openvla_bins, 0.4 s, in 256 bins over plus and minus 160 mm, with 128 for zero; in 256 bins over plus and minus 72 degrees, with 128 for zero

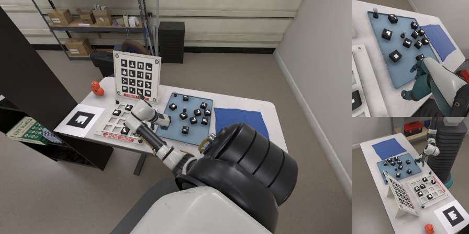R -91 57 784, -20 61 76, 90 -19 39, 40, tips 15 9 124, 15 84 125, 6 44 75, -10 40 66, -22 39 59. Base. Head -50 51. Camera 732, 0 -62 -78

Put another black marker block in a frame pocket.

221 96 157 138 138 130 90 128 131 128 128 124 128 128 128 127 128 128 128 128 128 128 128 128 128 128 128
